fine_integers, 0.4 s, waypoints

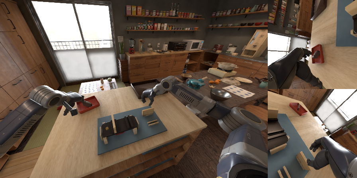R 584 -197 146, 1 1 -100, 82 57 1, 32, tips 15 23 124, 23 70 125, 6 70 125, -10 41 66, -21 39 60. L 581 274 190, 26 42 -87, -84 54 1, 96, tips 15 12 123, 21 -105 124, 4 -106 125, -13 -107 122, -27 -101 104. Base. Head -10 33. Camera 121 -16 588, 82 -15 -55, -18 -98 0
58416,-19707,14632,14543,27795,150,3210,1459,2307,12421,2333,7028,12513,614,7006,12475,-966,4058,6561,-2107,3872,5986,58138,27419,18952,-12820,23477,3528,9600,1517,1248,12285,2096,-10541,12399,432,-10598,12483,-1250,-10708,12172,-2712,-10102,10398,0,0,0,-1784,5796

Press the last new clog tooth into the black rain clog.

59259,-21700,10420,18625,25282,7,3184,1458,2257,12409,2426,7025,12512,518,6946,12469,-970,4071,6541,-2127,3916,5944,58140,27437,18887,-12819,23479,3536,9600,1526,1226,12263,2091,-10559,12393,437,-10616,12481,-1259,-10627,12209,-2764,-10451,10180,20,43,-1,-1731,5797
